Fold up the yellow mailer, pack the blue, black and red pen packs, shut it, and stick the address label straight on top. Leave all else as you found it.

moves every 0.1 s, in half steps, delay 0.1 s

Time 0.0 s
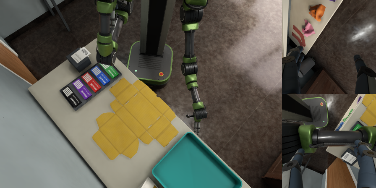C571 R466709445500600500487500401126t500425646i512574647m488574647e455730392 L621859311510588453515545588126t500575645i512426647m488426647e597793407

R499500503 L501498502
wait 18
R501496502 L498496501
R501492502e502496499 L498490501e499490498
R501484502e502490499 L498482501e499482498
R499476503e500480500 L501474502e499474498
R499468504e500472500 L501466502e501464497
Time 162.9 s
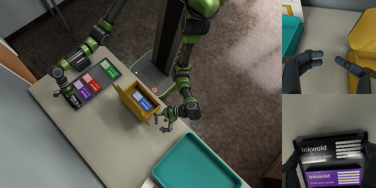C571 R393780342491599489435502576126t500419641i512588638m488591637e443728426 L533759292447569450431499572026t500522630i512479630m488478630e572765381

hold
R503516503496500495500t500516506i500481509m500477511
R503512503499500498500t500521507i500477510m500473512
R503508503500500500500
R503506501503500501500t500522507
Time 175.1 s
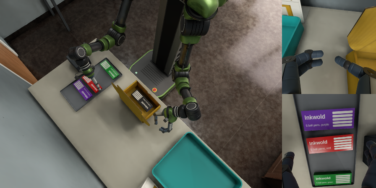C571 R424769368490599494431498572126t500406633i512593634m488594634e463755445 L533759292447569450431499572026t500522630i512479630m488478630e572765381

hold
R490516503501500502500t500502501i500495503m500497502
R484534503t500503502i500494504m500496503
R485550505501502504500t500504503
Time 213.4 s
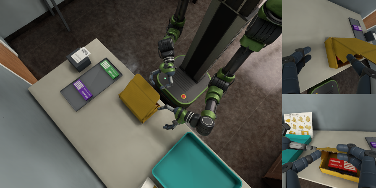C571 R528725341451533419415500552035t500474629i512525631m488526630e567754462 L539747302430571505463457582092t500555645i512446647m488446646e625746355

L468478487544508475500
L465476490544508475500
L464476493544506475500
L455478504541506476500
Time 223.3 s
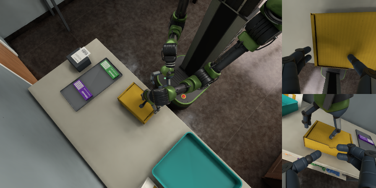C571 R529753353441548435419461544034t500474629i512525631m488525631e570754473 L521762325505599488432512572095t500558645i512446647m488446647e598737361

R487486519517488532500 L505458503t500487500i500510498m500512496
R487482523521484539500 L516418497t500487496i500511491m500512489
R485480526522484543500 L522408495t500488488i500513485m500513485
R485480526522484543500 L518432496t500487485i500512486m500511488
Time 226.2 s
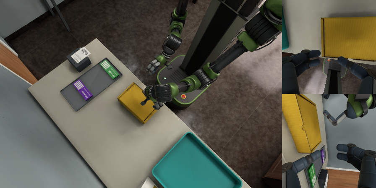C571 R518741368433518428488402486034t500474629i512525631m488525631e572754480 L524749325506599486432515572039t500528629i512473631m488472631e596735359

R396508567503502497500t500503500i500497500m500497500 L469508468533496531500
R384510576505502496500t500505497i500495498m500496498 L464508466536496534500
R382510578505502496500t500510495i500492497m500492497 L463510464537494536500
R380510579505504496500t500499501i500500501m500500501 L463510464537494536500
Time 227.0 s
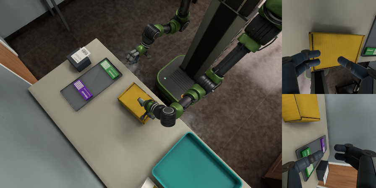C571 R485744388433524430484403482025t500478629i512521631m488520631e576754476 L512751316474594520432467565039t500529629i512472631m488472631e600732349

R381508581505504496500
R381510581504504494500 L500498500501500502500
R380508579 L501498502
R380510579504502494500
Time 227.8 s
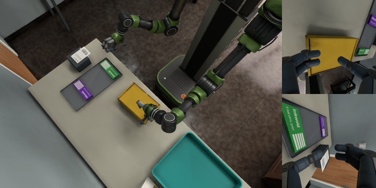C571 R446748412433530432478405478027t500478629i512521631m488521631e554753467 L510752314467591526433459562039t500529629i512472631m488472631e600732347

R382508578505502496500
R387508574505502496500
R419504554
R455502531
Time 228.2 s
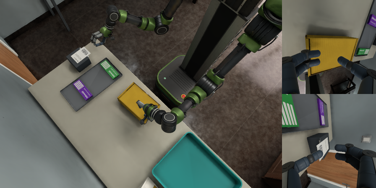C571 R427750424433533434476406476027t500478629i512521631m488521631e539749467 L510752314467591525433459562039t500529629i512472631m488472631e601732347

R485498513502502499500
hold
hold
hold
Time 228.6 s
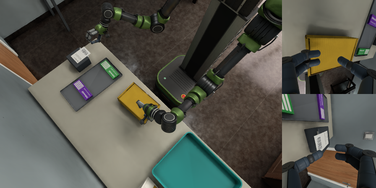C571 R421750428433535434475406476027t500478629i512521631m488521631e534747468 L510752314467591525433459562039t500529629i512472631m488472631e601732347

hold
hold
R502498499
R504498499
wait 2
R502498499
hold
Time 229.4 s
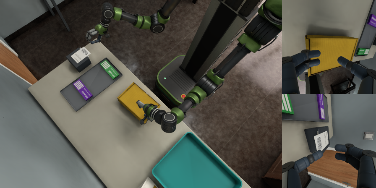C571 R421750428433535435475406475027t500478629i512521631m488521631e534747468 L510752314467591525433459562039t500529629i512472631m488472631e601732347

hold
R485536486508500491500t500502499i500499499m500498499
R468572473514500485500t500507497i500494498m500494498
R459592463514500485500t500503499i500498499m500498499
R461586464t500508496i500494498m500494498
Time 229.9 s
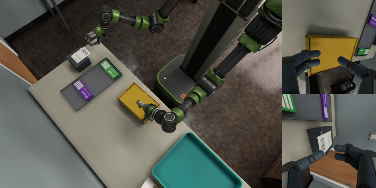C571 R418757426435541436471409472020t500481628i512519629m488518630e532746467 L510752314467591525433459562039t500529629i512472631m488472631e601732347

R467558469t500501500i500499500m500499500
R474532471t500505498i500496499m500495499
R480510477t500496503i500502502m500502502
R486504483
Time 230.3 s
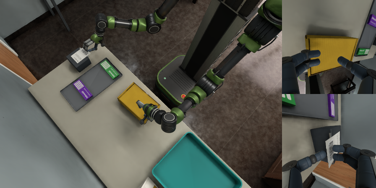C571 R412767420436544437468410469013t500485626i512515629m488515629e527743464 L510752314467591525433459562039t500529629i512472631m488472631e601732347

hold
hold
hold
hold
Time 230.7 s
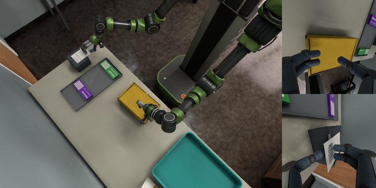C571 R411767419436544437468410469020t500481629i512518630m488517631e525742463 L510752314467591525433459562039t500529629i512472631m488472631e601732347

Rt500504500i500496500m500496500
Ri500495500m500495500
Rt500504500i500495500m500495500
Rt500504500i500495500m500495500
Rt500504500i500495500m500495500
Rt500504500i500495500m500495500
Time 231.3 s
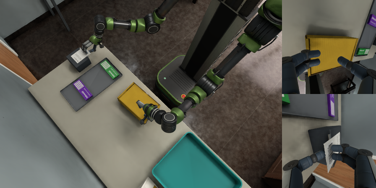C571 R411767419436544437468410469010t500486629i512513631m488512631e525742463 L510752314467591525433459562039t500529629i512472631m488472631e601732347

Rt500504501i500495500m500495500
Rt500504500i500495500m500500499
Rt500505500i500500499m500500499
Rt500501500i500498499m500498499
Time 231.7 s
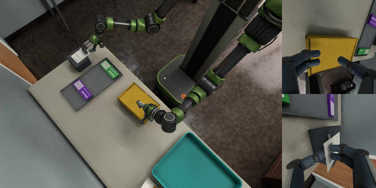C571 R411767419436544437468410469003t500489630i512509632m488509632e525742463 L510752314467591525433459562039t500529629i512472631m488472631e601732347

Rt500507494i500492495m500492496
Rt500514488i500486491m500486492
Rt500519483i500482488m500482489
Rt500517486i500483489m500483490
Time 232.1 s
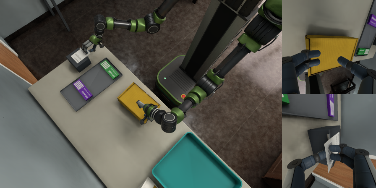C571 R411766419435544437469410469000t500492628i512509631m488509630e525742463 L510752314467591525433459562039t500529629i512472631m488472631e601732347

R505508503501500497500t500515488i500483490
Rt500513489
R508510504t500513490
R508510506
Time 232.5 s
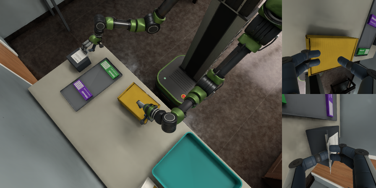C571 R410766418435543437469410469000t500495626i512508630m488508629e525742463 L511752314467591525433459562039t500529629i512472631m488472631e601732347

R511510507
R517508513
R524502522
R536492533500500500500
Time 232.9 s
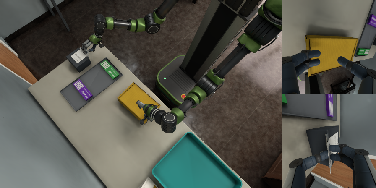C571 R411766419435543437469410470000t500495627i512508631m488508630e525742463 L510752314467591526433459562039t500529629i512472631m488472631e601732347

R545478540497500503500t500514487
R544450538492500507500
R535422531489500510500t500515487i500483489m500483489
R518400517487500513500t500512492i500486491
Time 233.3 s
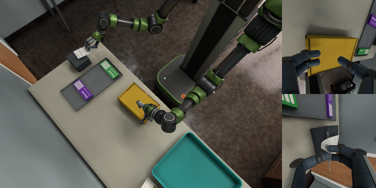C571 R416762424434541436471409472000t500498624i512504629m488506630e530745465 L510752314467591525433459562039t500529629i512472631m488472631e601732347

R509398510487500513500
R506424504
R505454503
R504478501497500503500
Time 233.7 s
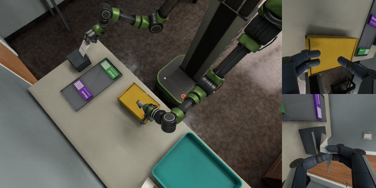C571 R418747426432533434476406477000t500498624i512503629m488506630e531746467 L510752314467591526433459562039t500529629i512472631m488472631e601732347

R504490501499500503500t500512493i500488492m500483488
R503496501t500509495i500490493m500485490
hold
R518498484m500485489
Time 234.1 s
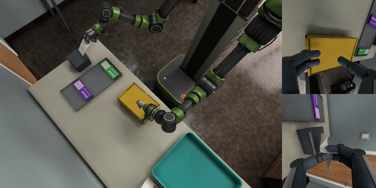C571 R418746426432532434477405478000t500498625i512503630m488506631e531746467 L510752314467591525433459562039t500529629i512472631m488472631e601732347

R550494452499498503500
R580492422
R599492403
R605490396497498503500
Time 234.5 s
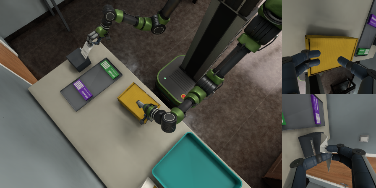C571 R425745418432531433478405478000t500498625i512503630m488506631e535747465 L510752314467591525433459562039t500529629i512472631m488472631e601732347

R605490396t500509495m500484488
R605490396497496503500
R603490397
R605492396497496503500
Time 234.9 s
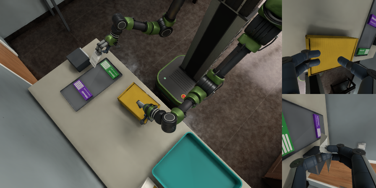C571 R442744402432529433479404479000t500498625i512503630m488506631e546751463 L510752314467591525433459562039t500529629i512472631m488472631e600732347

R605492396
R605492396496496501500
R605490396496496501500t500508496m500483487
R605494396497496503500
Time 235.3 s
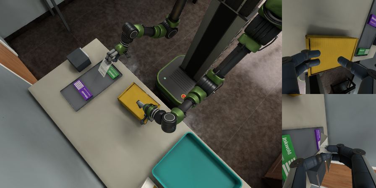C571 R458743385433528431481404480000t500498625i512503630m488506631e555752461 L510752314467591525433459562039t500529629i512472631m488472631e600732347

R605498396497496503500
R605504396
R605506396496496501500
R603508397t500509496i500489492m500483486
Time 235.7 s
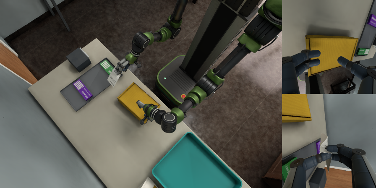C571 R474743368433526430482403481000t500497625i512503630m488506631e559753460 L510752314467591526433459562039t500529629i512472631m488472631e600732347

R603510397497496503500
R603510397t500510495m500482485
R606512398499496503500i500488491
R606516398t500510494m500481484
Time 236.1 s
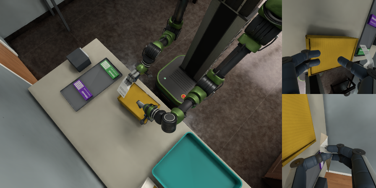C571 R491745352434524429484403482000t500498625i512503630m488506631e562753457 L510752314467591526433459562039t500529629i512472631m488472631e600732347

R607524402500496500500
R590524420501498497500
R559516449
hold
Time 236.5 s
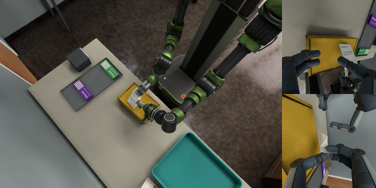C571 R506748337435524428484403482000t500497625i512503630m488506631e563752450 L511752314467591526433459562039t500529629i512472631m488472631e600732347

hold
hold
hold
Rt500510495m500481483
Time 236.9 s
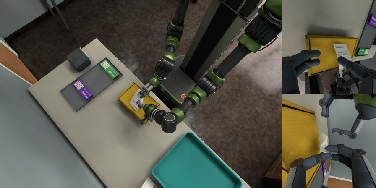C571 R508749335435525428483403481000t500497625i512503630m488506631e564751448 L510752314467591526433459562039t500529629i512472631m488472631e600732347

hold
R499498504
hold
hold
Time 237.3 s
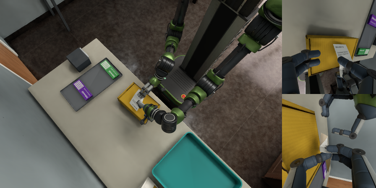C571 R508749335435525428483403481000t500497625i512503630m488506631e564751448 L511752314467591526433459562039t500529629i512472631m488472631e601732347

hold
hold
R498500507500490500500m500480482
R495502512500484500500
R496512514505484496500
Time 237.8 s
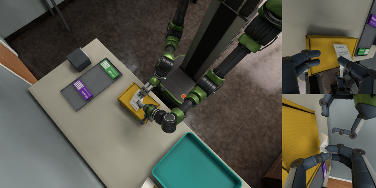C571 R508749336437525427484403481000t500497625i512503630m488506631e564751449 L511752314467591526433459562039t500529629i512472631m488472631e601732347

R497522511511490490500
R502530508520494485500
R504532505525498481500
R504530505527500479500
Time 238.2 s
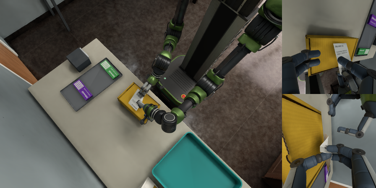C571 R508753337443533425480406473000t500497626i512503630m488506631e563751450 L510752314467591526433459562039t500529629i512472631m488472631e600732347

R504528505527500479500t500509496m500480481
R504524507524500482500
R504520505518500486500
R504512505511500490500
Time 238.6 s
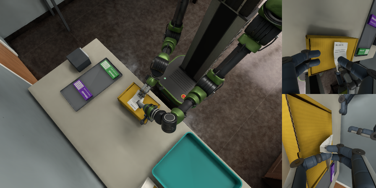C571 R509758338447549431470413461000t500497626i512503630m488506631e560750444 L510752314467591526433459562039t500529629i512472631m488472631e600732347

hold
hold
R501500502
hold
